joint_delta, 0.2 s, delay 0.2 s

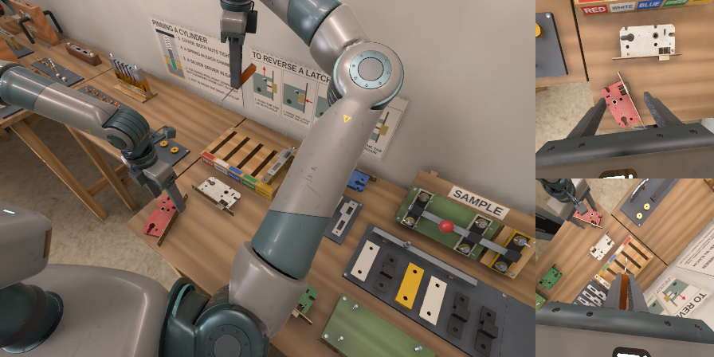R joints 125 30 -94 76 -59 106 -39, 614 -184 1163, -1 10 -99, 100 0 -1, 15. L joints 118 18 -105 126 -71 68 71, 414 10 905, -1 -4 -100, -49 -87 4, 88. Torso joints 559. Base. Camera -2 -299 1537, 62 4 -78, 5 -100 -1

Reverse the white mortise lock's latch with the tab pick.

R500500500501500500500486 L450429553391511576118500 B500500500
